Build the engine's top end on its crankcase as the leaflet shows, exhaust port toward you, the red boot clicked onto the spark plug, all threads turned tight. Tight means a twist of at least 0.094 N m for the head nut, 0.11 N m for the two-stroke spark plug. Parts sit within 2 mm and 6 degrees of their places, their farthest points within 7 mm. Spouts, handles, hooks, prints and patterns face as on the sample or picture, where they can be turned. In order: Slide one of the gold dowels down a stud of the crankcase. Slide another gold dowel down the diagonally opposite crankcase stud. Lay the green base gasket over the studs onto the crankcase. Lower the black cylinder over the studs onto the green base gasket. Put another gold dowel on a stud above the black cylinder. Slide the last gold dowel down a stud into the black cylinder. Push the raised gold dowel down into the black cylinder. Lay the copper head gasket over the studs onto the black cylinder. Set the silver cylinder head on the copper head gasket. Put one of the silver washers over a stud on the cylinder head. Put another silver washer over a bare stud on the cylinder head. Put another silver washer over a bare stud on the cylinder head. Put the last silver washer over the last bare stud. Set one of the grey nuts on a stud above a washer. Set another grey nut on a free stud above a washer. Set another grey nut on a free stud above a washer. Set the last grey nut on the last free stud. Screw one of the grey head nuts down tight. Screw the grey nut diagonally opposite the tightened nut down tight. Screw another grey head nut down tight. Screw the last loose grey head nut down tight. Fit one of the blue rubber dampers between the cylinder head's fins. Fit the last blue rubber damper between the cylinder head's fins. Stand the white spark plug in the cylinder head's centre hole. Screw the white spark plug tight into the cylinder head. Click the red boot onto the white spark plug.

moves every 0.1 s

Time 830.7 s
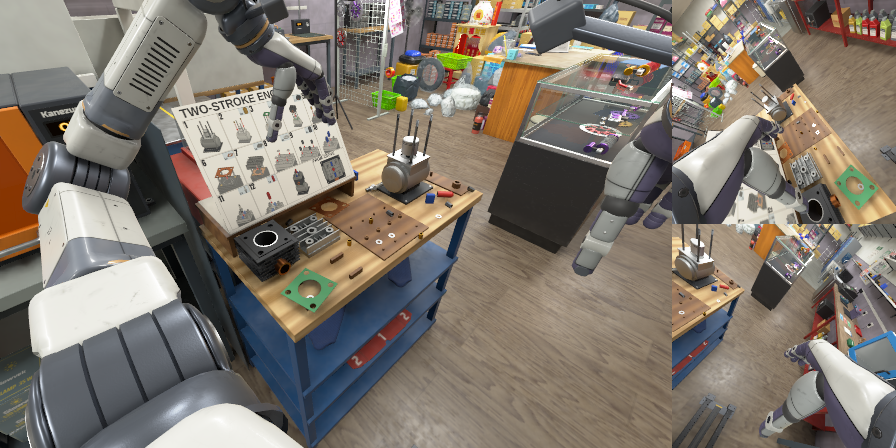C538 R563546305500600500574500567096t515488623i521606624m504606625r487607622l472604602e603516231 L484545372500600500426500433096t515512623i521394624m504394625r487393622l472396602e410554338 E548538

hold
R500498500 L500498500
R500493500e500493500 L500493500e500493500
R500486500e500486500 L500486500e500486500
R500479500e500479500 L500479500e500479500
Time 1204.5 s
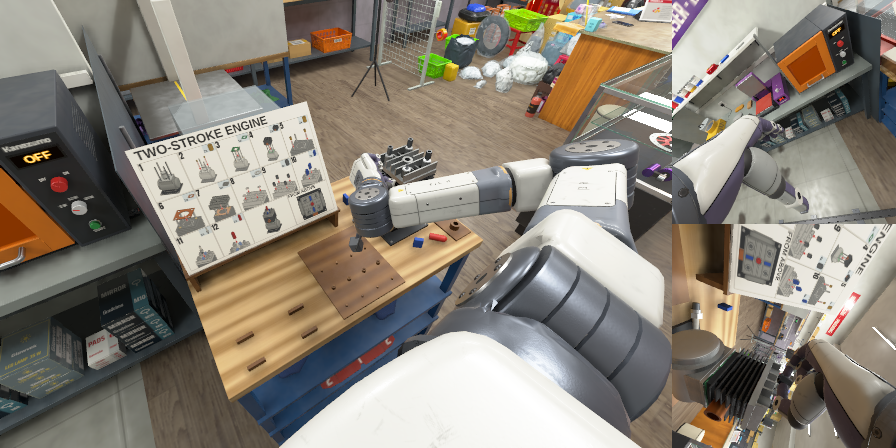C546 R528609394567529568429497571002t518534606i518557607m506545563r490543556l478542551e590568336 L355543209500600500570500429096t515512623i521394624m504394625r487393622l472396602e392551136 E456547

R537474520515500485500
R532478518513500487500
R527485515511500490500
R520495511508499492500
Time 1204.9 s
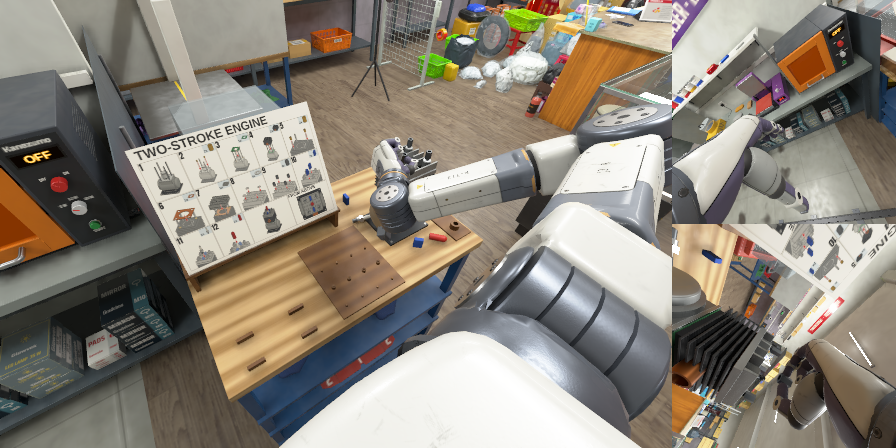C546 R540601401570507571429497570002t518534606i518557607m506545563r490543556l478542551e593555335 L355543209500600500570500429096t515512623i521394624m504394625r487393622l472396602e392551136 E456547

R515503508505500495500
R508508504503500497500
R503509502
R500507500
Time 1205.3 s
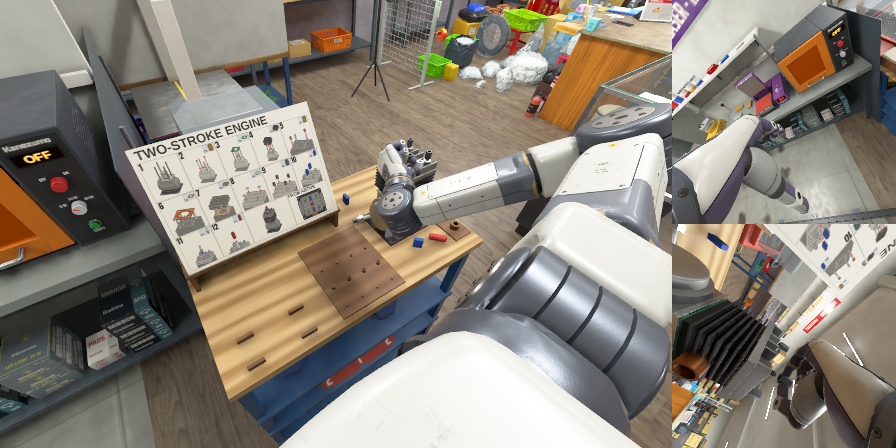C547 R543603403570502572428497570002t518534606i518557607m506545563r490543556l478542551e593555335 L355543209500600500570500429096t515512623i521394624m504394625r487393622l472396602e392551136 E456547

hold
hold
R500500500
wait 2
R500501500499500500500
R500502501498500499500
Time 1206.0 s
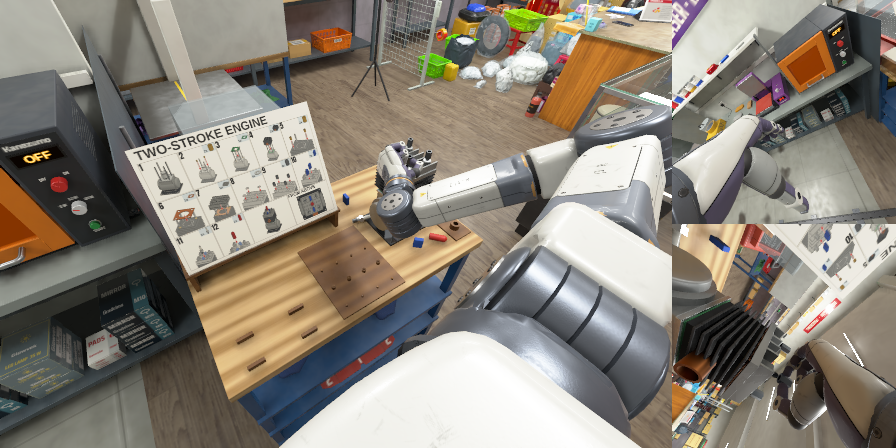C547 R543604403570502572428497570002t518534606i518557607m506545563r490543556l478542551e593556335 L355543209500600500570500429096t515512623i521394624m504394625r487393622l472396602e392551136 E456547

R500503501
R500505500
R500506500
R500507500
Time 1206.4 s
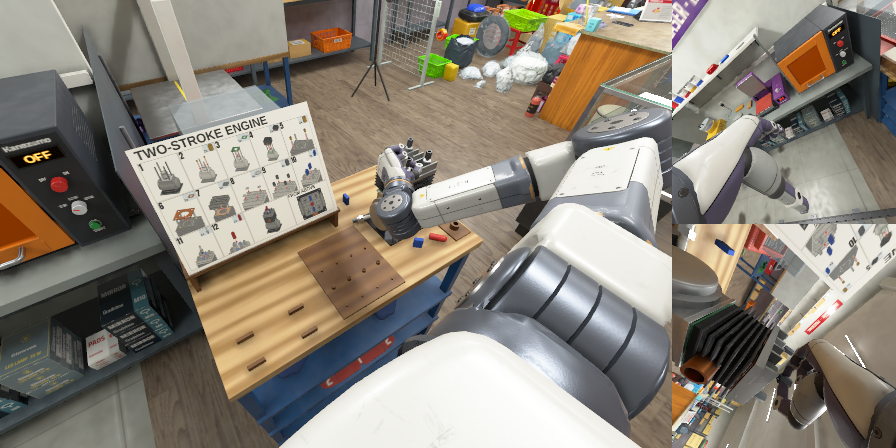C546 R543606403570502572428499570002t518534606i518557607m506545563r490543556l478542551e593557335 L355543209500600500570500429096t515512623i521394624m504394625r487393622l472396602e392551136 E456547

R500506500
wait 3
Rt501506498i501494497
Rt500502499i500498499
Rt500499500i500501500
Rt500497500i500503500
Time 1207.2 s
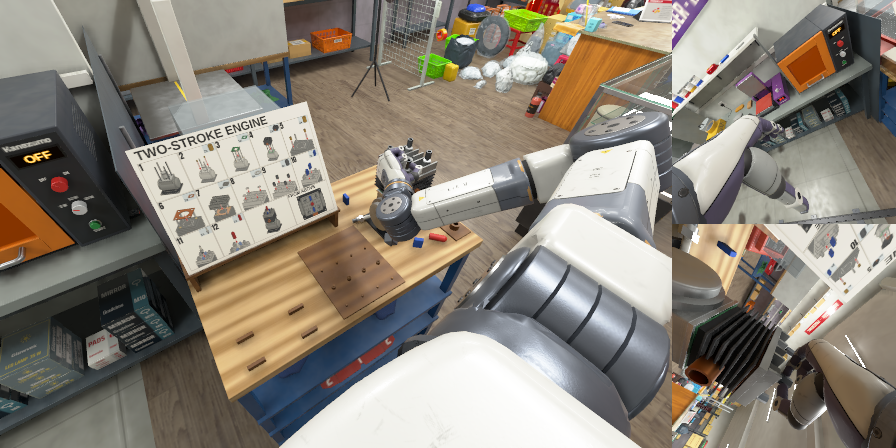C546 R543607403570502572428499570004t518533606i518559608m506545563r490543556l478542551e593558335 L355543209500600500570500429096t515512623i521394624m504394625r487393622l472396602e392551136 E456547

Rt500495500i499504500
Rt500492500i499508499m500499504r500499502l500500502
Rt500496500i499506500m500500506r500498506l500499503
R500500500m500500506r500498504l501497504
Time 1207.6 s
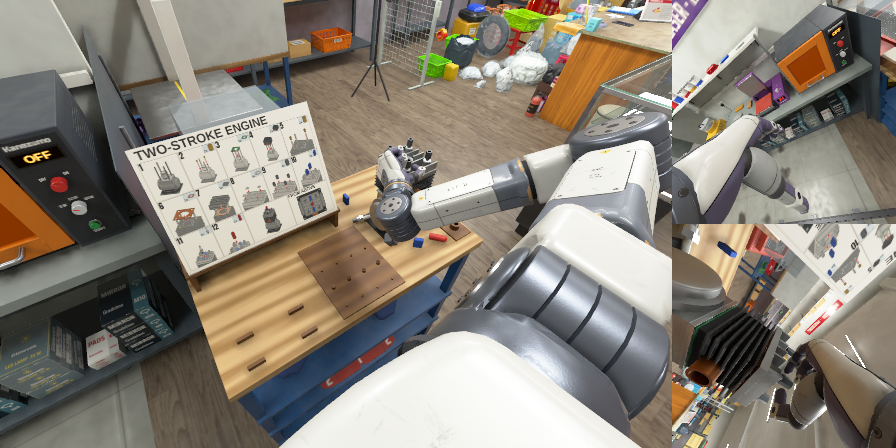C547 R543607403570502572428499570014t518526606i517566607m506544568r490542560l478541554e593558335 L355543209500600500570500429096t515512623i521394624m504394625r487393622l472396602e392551136 E456547

Rm500500506r500497504l501498505
Rm500499505r500498504l500500503
Rl500500503
Rm500500502
Rr500500502
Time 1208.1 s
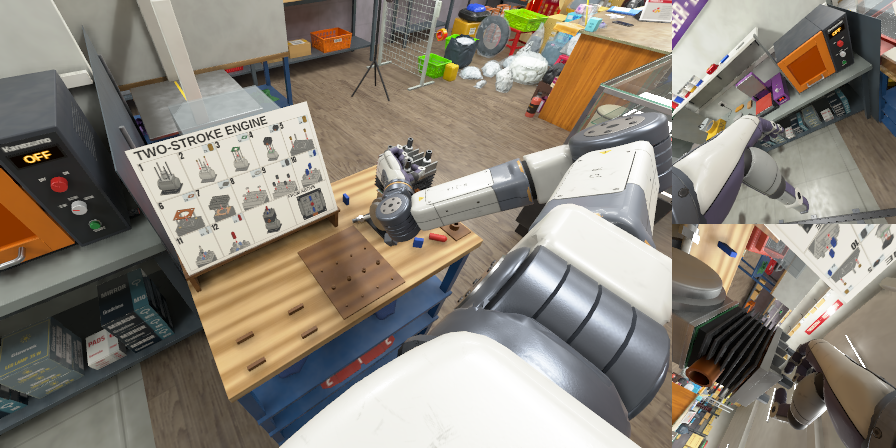C546 R543607403570502572428499570013t518527606i517566608m507544574r490539565l478539559e593558335 L355543209500600500570500429096t515512623i521394624m504394625r487393622l472396602e392551136 E456547

Rr500501501l501500501
Rr500501501
hold
R499499499
R497496497
R494493494
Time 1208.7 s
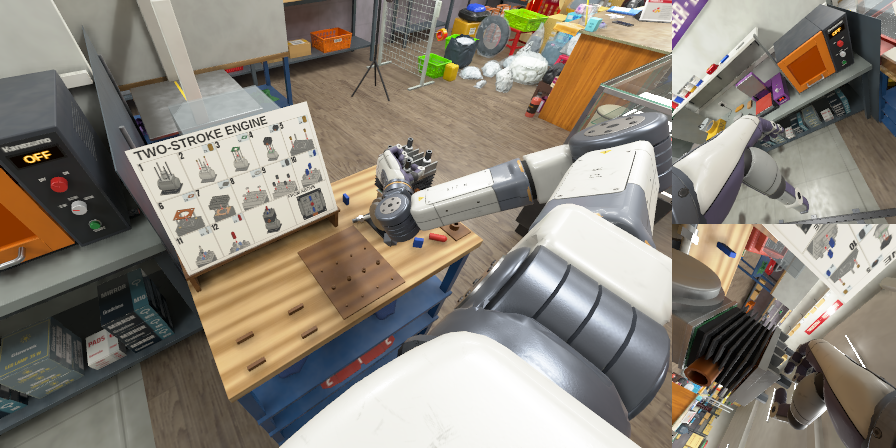C547 R543607402570502572428499570013t518527606i517566608m507544574r491540566l479539559e593558335 L355543209500600500570500429096t515512623i521394624m504394625r487393622l472396602e392551136 E456547

R491490491
R491489491
R493491493
R496494496
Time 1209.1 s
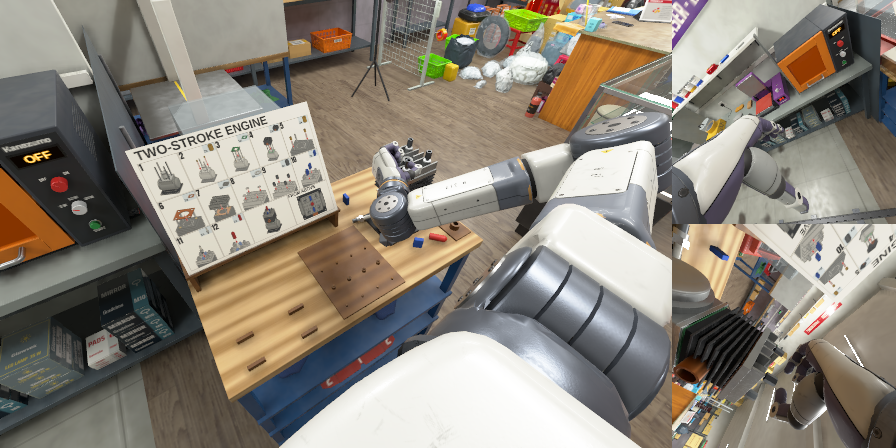C546 R540603399570502572428499570013t518527606i517566608m507544574r491540566l479539559e593558335 L355543209500600500570500429096t515512623i521394624m504394625r487393622l472396602e392551136 E456547

R498498498
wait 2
R500500500
hold
R500497500 L500497500
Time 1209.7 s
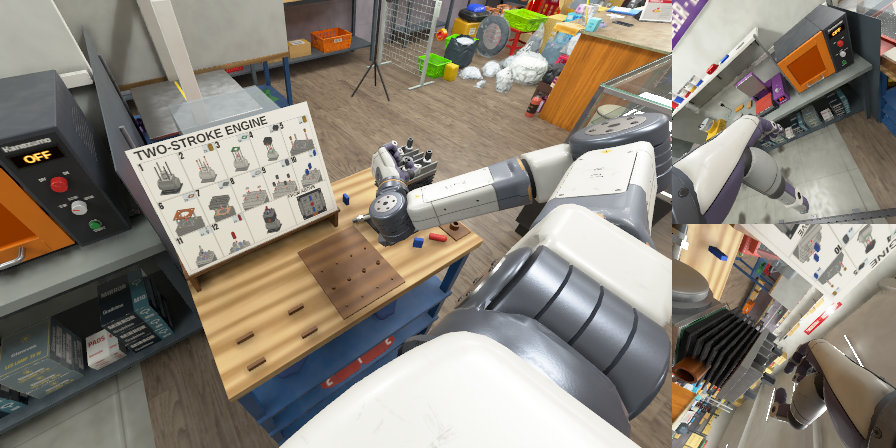C546 R539603399570502572428499570013t518527606i517566608m507544574r491540566l479539559e593558335 L355543209500600500570500429096t515512623i521394624m504394625r487393622l472396602e392551136 E456547

R500490500e500489500 L500491500e500491500
R500482500e500481500 L500482500e500482500
R500475500e500474500 L500475500e500475500
R501472499e500471500 L500471500e500471500
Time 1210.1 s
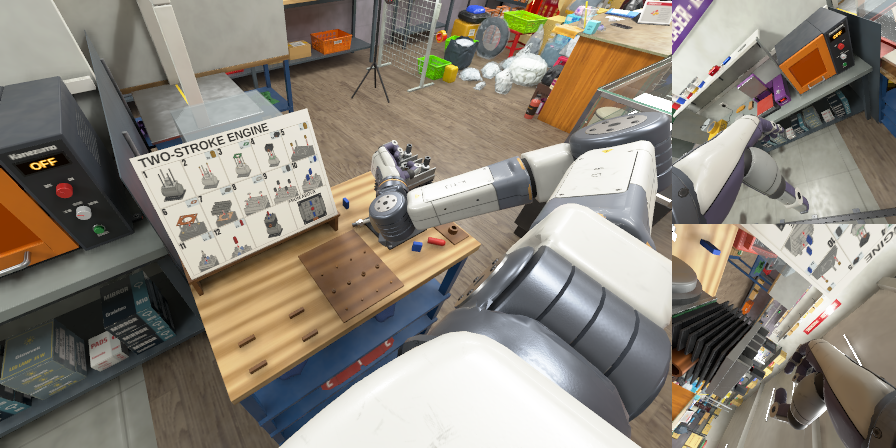C547 R539602399570502572428499570013t518527606i517566608m507544574r491540566l479539559e593557335 L355542209500600500570500429096t515512623i521394624m504394625r487393622l472396602e392550136 E456547

R500468500e501468500 L500468500e500469500
R500469500e501470500 L500469500e500470500
R500474500e501474500 L500474500e500474500
R500476500e501476500 L500476500e500476500
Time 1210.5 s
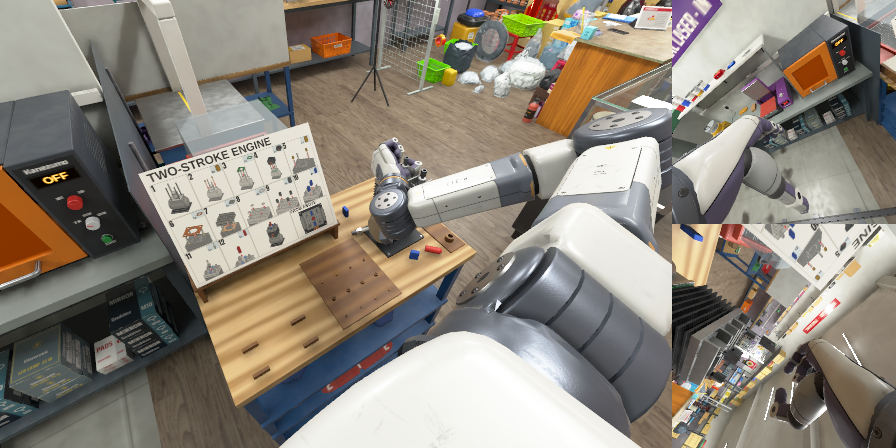C546 R539601399570502572428499570013t518527606i517566608m507544574r491540566l479539559e593557335 L355541209500600500570500429096t515512623i521394624m504394625r487393622l472396602e392550136 E456547

R500478500e500478500 L500478500e500478500
R500479500e500479500 L500479500e500479500
R500479500e500479500 L500479500e500479500
R500479500e500479500 L500479500e500479500
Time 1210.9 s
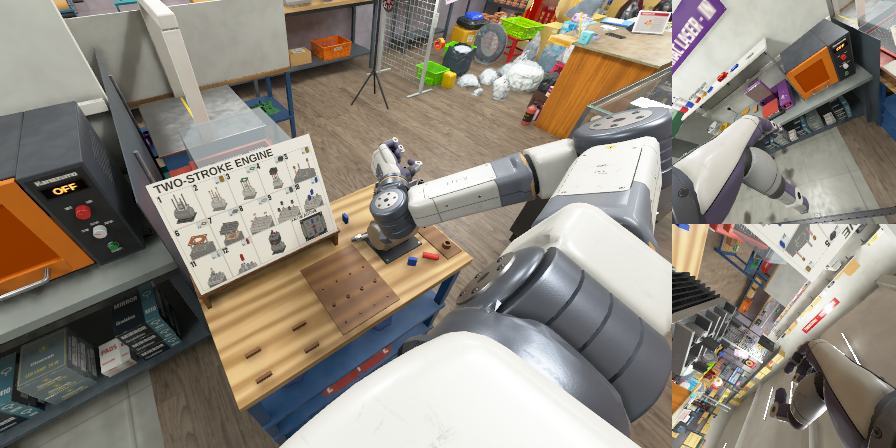C546 R539601399570502572428499570013t518527606i517566608m507544574r491540566l479539559e593557335 L355541209500600500570500429096t515512623i521394624m504394625r487393622l472396602e392549136 E456547

R500479500e500479500 L500479500e500480500
R500483500e500482500 L500483500e500483500
R500490500e499488500 L500490500e500489499
Re499495501
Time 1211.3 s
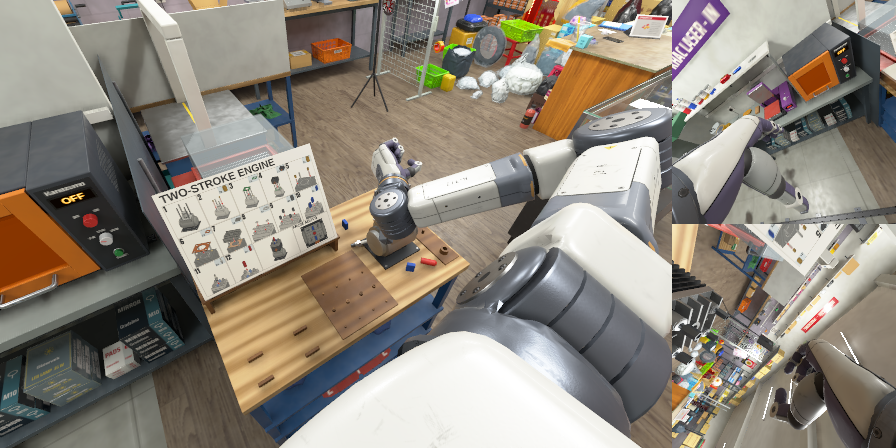C546 R539601399570502572428499570013t518527606i517566608m507544574r491540566l479539559e593557335 L355541209500600500570500429096t515512623i521394624m504394625r487393622l472396602e392550136 E456547

hold
hold
hold
R500499500
hold
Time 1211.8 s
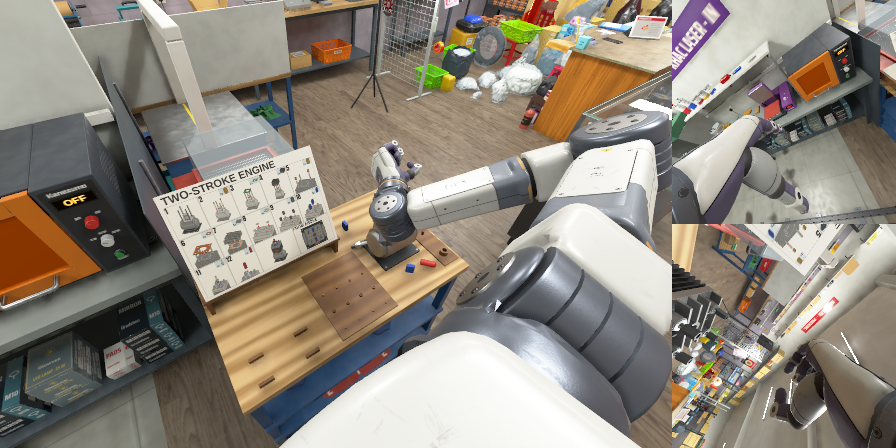C547 R539602399570502572428499570013t518527606i517566608m507544574r491540566l479539559e593558335 L355542209500600500570500429096t515512623i521394624m504394625r487393622l472396602e392551136 E456547

R501499502499501499500
R503498506499503498500
R506497511498507497500
R509495515496511496500e498514500
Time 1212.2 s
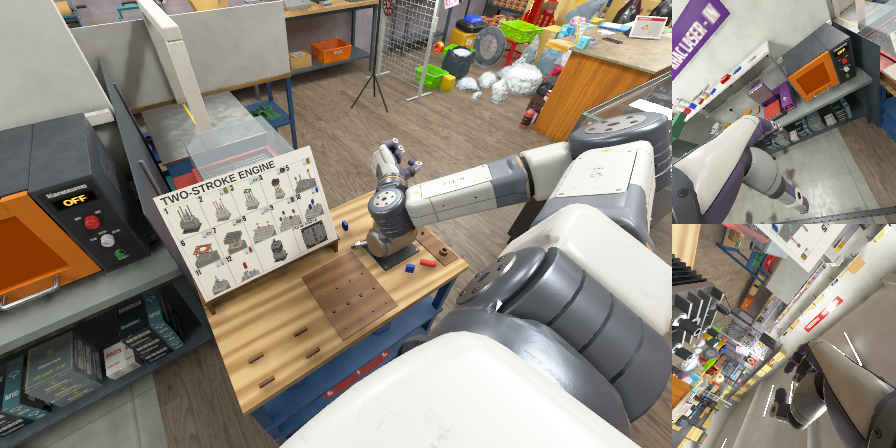C546 R540602400572502570430501572013t518527606i517566608m507544574r491540566l479539559e592559335 L355542209500600500570500429096t515512623i521394624m504394625r487393622l472396602e392551136 E456547

R513494519492515495500e496518501
R518496521488518494500e494520502
R520496522484520494500e490523504
R522499521479520496500e491526502
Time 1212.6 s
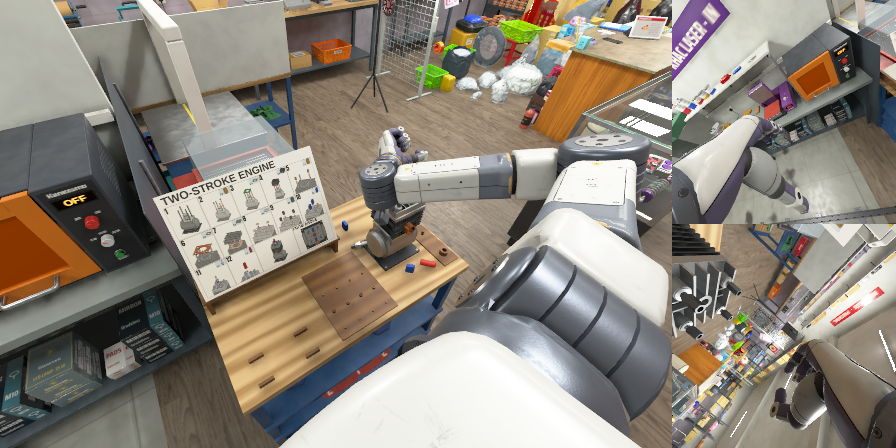C546 R547600408586504550450517585013t518527606i517566608m507544574r491540566l479539559e590566336 L355542209500600500570500429096t515512623i521394624m504394625r487393622l472396602e392551136 E456547

R524504518473519499500e488529502
R524510513467516503500e487530501
R521515508461512507500e485531501
R517521503457506513500e483531500
